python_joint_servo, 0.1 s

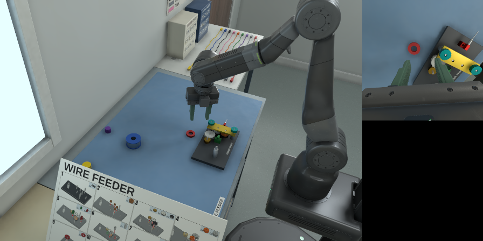R joints -4 29 95 0 56 61, 497 -35 957, 0 0 -100, -84 -54 0, 48. Torso joints 440. Base. Camera 253 843 1688, 26 -72 -64, -92 -39 7
arm.servo_j([-0.069, 0.499, 1.661, -0.003, 0.985, 1.072])
arm.gripper.move(0.048)
torso.move(0.440)
base.move(0.000, 0.000, 0.000)

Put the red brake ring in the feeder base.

arm.servo_j([-0.076, 0.582, 1.628, 0.002, 0.927, 0.959])
